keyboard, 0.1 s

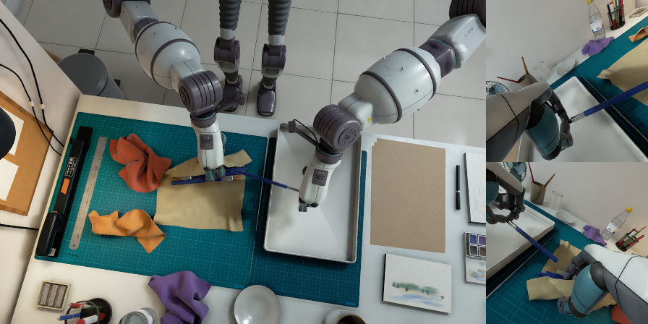R -58 996 307, 11 99 6, -7 7 -99, 40, tips 21 28 153, 30 88 154, 6 89 154. L 181 988 207, 1 100 0, 18 0 98, 0, tips 24 -48 133, 28 -67 135, 9 -55 79. Base. Camera 1038, 1 96 29, 100 -1 0

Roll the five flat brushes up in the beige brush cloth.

R> f2 w1 k4 j1 x3 index 0 -1 0
